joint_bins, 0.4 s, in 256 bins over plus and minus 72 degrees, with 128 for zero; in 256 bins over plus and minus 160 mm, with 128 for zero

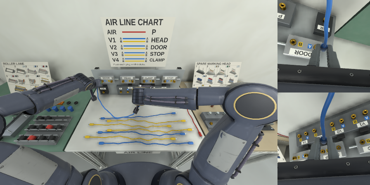R joints -15 27 33 107 -81 66 106, 502 -47 191, 71 -18 -68, 34 93 12, 14. L joints 10 12 13 100 -57 30 50, 582 293 213, 73 12 -67, -23 97 -8, 14. Torso joints 456. Base. Camera 56 0 626, 74 -1 -67, -1 -100 0

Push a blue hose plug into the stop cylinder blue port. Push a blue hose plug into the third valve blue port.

135 124 133 127 130 108 105 0 147 137 142 119 156 118 82 0 128 128 128 128
